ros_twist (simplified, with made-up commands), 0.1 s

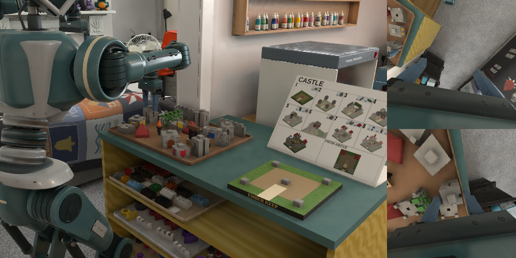R 555 -79 874, -1 0 -100, 40 91 0, 55. L 478 233 1102, 0 0 -100, 0 100 0, 110. Base. Camera -820 -830 1322, 88 35 -33, 38 -93 2

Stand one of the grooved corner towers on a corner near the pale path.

right_twist: {linear: {x: 0.002, y: 0.001, z: -0.056}, angular: {x: 0.00, y: 0.00, z: 0.00}}
right_gripper: {position: 0.055}
left_twist: {linear: {x: 0.000, y: 0.000, z: 0.000}, angular: {x: 0.00, y: 0.00, z: 0.00}}
left_gripper: {position: 0.110}
cmd_vel: {linear: {x: 0.000, y: 0.000}, angular: {z: 0.00}}
